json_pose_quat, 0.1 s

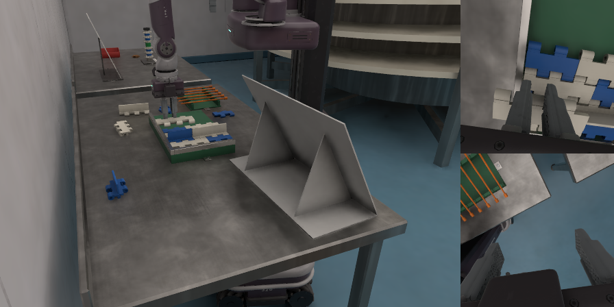R 185 -525 376, 0 0 -100, 0 -100 0, 94. L 359 184 103, 0 1 -100, -96 -27 0, 18. Base. Camera 254 1313 520, -7 -89 -44, -100 8 0
{"right": {"position": [0.185, -0.525, 0.376], "rotation": [0.000, 1.000, 0.000, -0.001], "gripper": 0.094}, "left": {"position": [0.359, 0.184, 0.103], "rotation": [0.004, -0.798, 0.602, 0.002], "gripper": 0.018}, "base": [0.000, 0.000, 0.000]}

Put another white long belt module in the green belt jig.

{"right": {"rotation": [-0.001, 1.000, 0.000, -0.001]}, "left": {"position": [0.355, 0.127, 0.103], "rotation": [-0.001, -0.801, 0.599, -0.001], "gripper": 0.000}}
